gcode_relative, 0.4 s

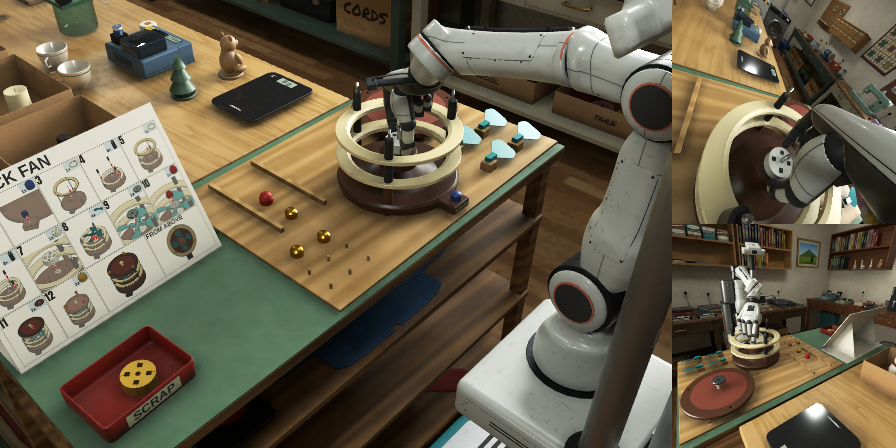R 562 -100 116, 3 -3 -100, 84 -55 4, 42, tips 21 23 176, 21 110 178, 9 62 98, -14 58 86, -31 56 78. Base. Camera -240 860 883, 56 -54 -62, -71 -70 -3

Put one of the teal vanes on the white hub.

G91 G1 X0.3 Y-0.2 Z14.4
M100 (middle) -0.5 -0.1 4.1
M100 (ring) 0.0 1.0 3.5
M100 (little) 0.4 -0.2 3.5
